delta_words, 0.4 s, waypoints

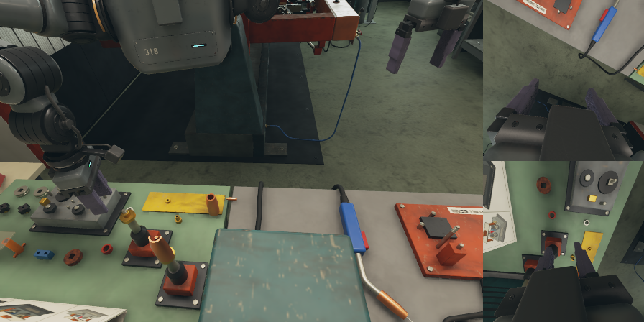R -343 427 341, 0 100 0, -20 0 98, 42. L 364 241 534, 0 100 0, -99 0 -17, 94. Base. Camera 1451, -4 69 72, 100 6 0

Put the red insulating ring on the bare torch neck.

R left 45 down 96 near 37 cw 29 L right 0 B500500500
